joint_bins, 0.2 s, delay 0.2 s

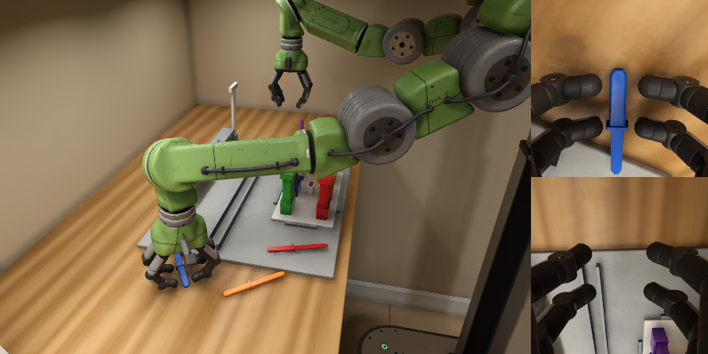R joints 14 -10 71 46 129 137 -65, 508 -304 139, 0 0 -100, -100 1 0, 41, tips 19 -28 147, 18 29 147, -18 28 146, -18 -29 146. L joints 17 18 32 36 156 100 -14, 588 326 4, 9 -10 -99, 82 57 2, 24, tips 18 20 131, 18 -20 130, -18 -20 130, -18 20 131. Torso joints 824. Base. Camera 297 865 549, 21 -85 -49, -97 -24 0

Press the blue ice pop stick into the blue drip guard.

128 129 128 128 128 128 128 82 128 128 128 128 128 128 128 128 128 128 128 128 128 129 127 127 128 127 128 48 128 128 128 128 129 129 128 128 128 128 128 128 128 128 128 128
